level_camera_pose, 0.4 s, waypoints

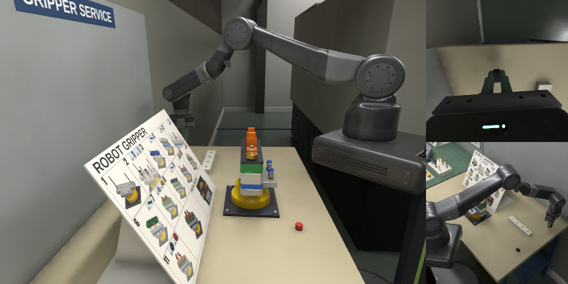R -146 375 1145, 0 100 0, 100 0 -5, 13. Base. Camera 1201, -1 32 95, 100 3 0
R464594536500600500600500495013 B500500500

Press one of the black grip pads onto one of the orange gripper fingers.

R482577504500600500586500450000
